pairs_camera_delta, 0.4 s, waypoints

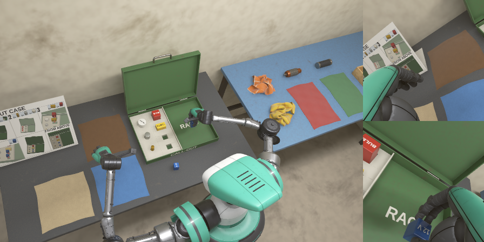R 65 5 1836, -11 55 83, -27 -82 51, 24, tips 15 26 124, 24 65 126, 6 65 125, -10 42 56, -22 42 51. L -335 184 1456, -11 53 84, 53 75 -41, 96, tips 15 12 123, 21 -106 124, 4 -106 125, -13 -107 122, -28 -104 102. Base. Camera 1637, 12 -54 -83

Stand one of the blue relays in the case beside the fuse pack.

R: position x=-140 y=+43 z=-31 rotation rx=+1.0 ry=-3.6 rz=-5.6 grip=-15 thumb thumb_x=+2 thumb_y=+11 thumb_z=-3 index index_x=-1 index_y=-6 index_z=-2 middle middle_x=+0 middle_y=-4 middle_z=-1 ring ring_x=+0 ring_y=-1 ring_z=+1 little little_x=+0 little_y=+0 little_z=+0 | base forward=+0 left=+0 turn_left=+0.0
